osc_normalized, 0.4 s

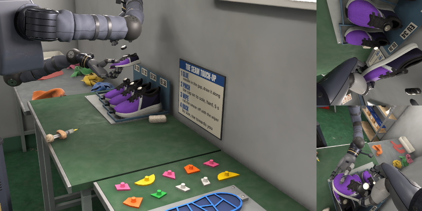R 555 -41 1208, -1 -25 -97, -26 93 -24, 81, tips 15 -1 124, 21 94 126, 4 95 125, -12 95 122, -28 97 106. L 489 -93 1112, 43 -83 36, -9 36 93, 17, tips 15 -31 123, 21 -64 125, 4 -62 124, -12 -58 121, -28 -62 109. Base. Camera -531 -1351 1504, 67 66 -34, 70 -71 0

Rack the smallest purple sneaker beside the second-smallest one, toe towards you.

[-0.006, -0.020, -0.089, -0.010, -0.009, 0.014, -0.68, 0.000, 0.000, 0.000, 0.000, 0.000, 0.000, 0.000, 0.000, 0.000, 0.000, 0.000, 0.000, 0.000, 0.000, 0.000, 0.000, 0.000, 0.000, 0.000, 0.000, 0.000, 0.96, 0.000, 0.000, 0.000, 0.000, 0.000, 0.000, 0.000, 0.000, 0.000, 0.000, 0.000, 0.000, 0.000, 0.000, 0.000, 0.000, 0.000, 0.000]
